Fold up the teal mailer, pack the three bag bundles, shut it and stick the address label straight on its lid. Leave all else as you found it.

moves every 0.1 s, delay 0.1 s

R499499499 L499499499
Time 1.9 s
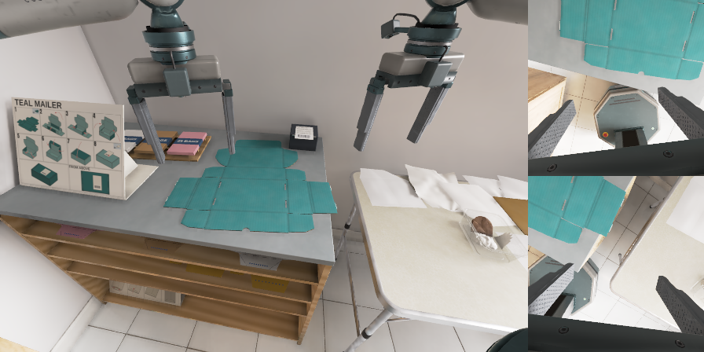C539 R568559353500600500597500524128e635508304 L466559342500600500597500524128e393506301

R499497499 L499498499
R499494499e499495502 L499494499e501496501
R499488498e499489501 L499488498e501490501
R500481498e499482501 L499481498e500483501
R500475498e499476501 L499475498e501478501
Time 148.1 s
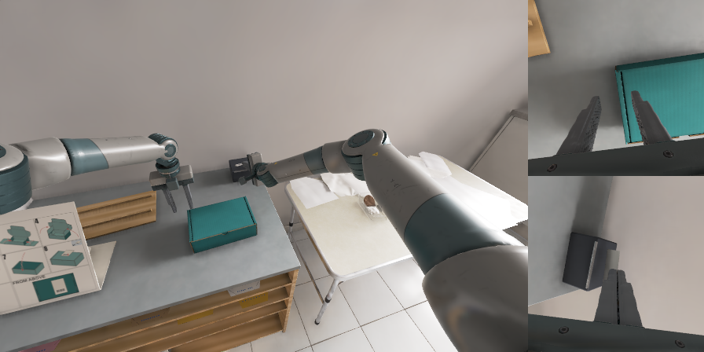C539 R477641449459540582482409536000e563567354 L424648386500600500594500533048e390551312

R489488430500497500500 L500499499
R488492429e513492499
R488493428500497500500e508495499
R488494428e502495500
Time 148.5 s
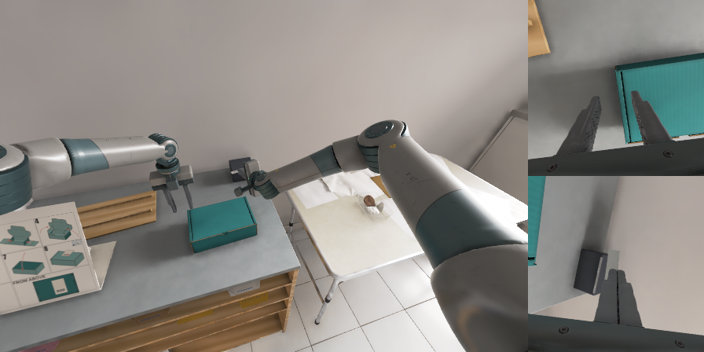C539 R474637428457540581481409536000e571562354 L424648386500600500594500533048e390552312

R487497428500498500500e499502500
R486501428e492506501
R484505429e486513501
R483508430e479518501
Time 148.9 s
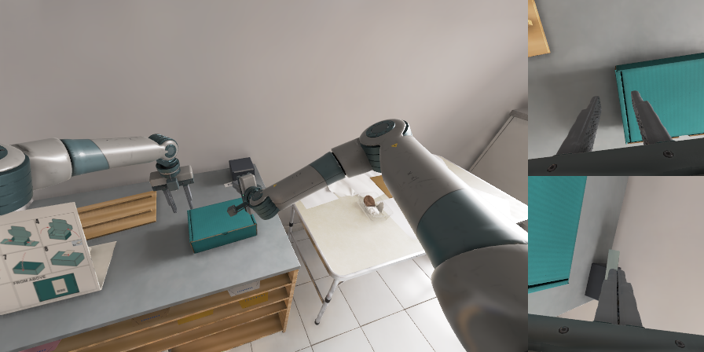C539 R470637406455541580480409536000e571561354 L424649386500600500594500533048e390552313

R483510431e476520501
R484510436e474523500
R488507454e480517500
R493504473
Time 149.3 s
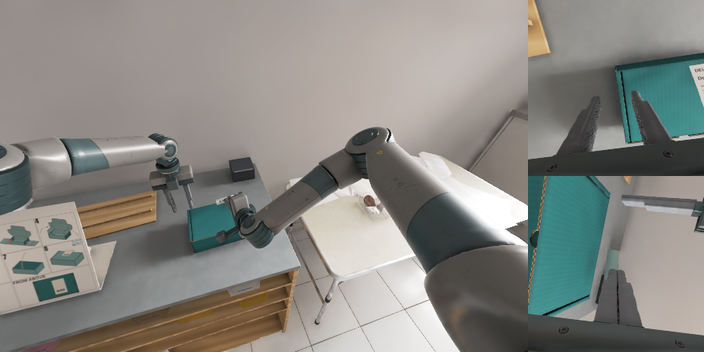C539 R465640386455541580480409535000e565566354 L424648386500600500594500533048e390552313

R498501489
hold
hold
hold
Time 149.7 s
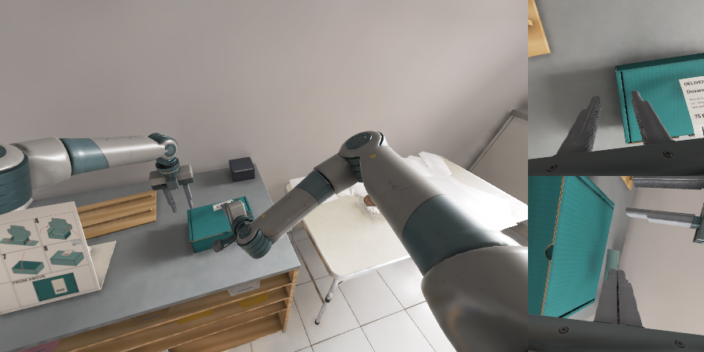C539 R464640382455541580480409535000e562569354 L424648386500600500594500533048e390551313

hold
R501515500 L517501505e517504508
R502530501 L534503512e534507517
R503537498 L550505517
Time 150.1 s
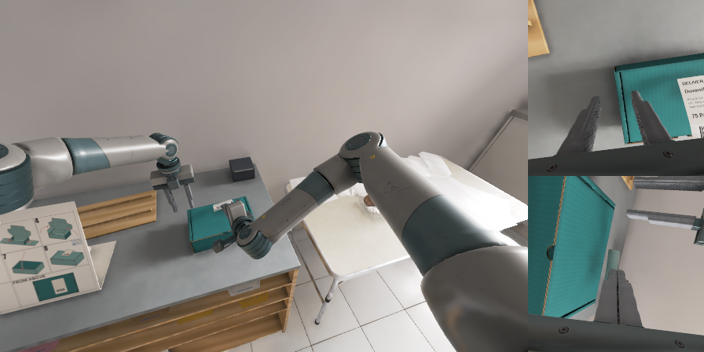C539 R464642382455541580480409535000e562569354 L426648387500600500594500533048e391551313

R504534495 L556505520
R503528493e503529494 L557505520
R503523492e507531493 L557504520
R502515494e508525494 L556505519
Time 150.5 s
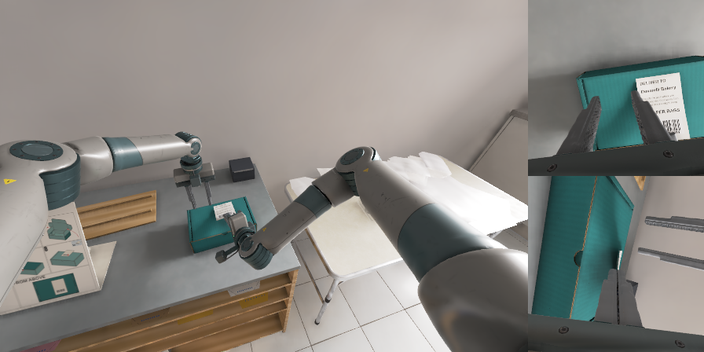C539 R465653381455541580480409535000e561578352 L442651393500600500594500533048e405555319

L553507518
L538516512
L522526506
L508529502
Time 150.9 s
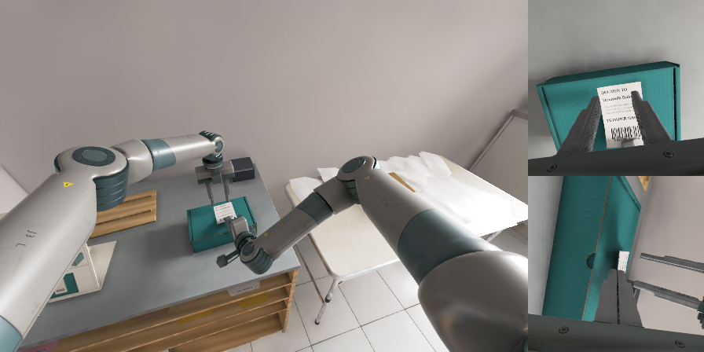C539 R465656380455541580480409535000e562584351 L457654399500600499594500533048e422560324

L502527499
L500517499
R500499499500500500510 L499507498
L499496498e504498500
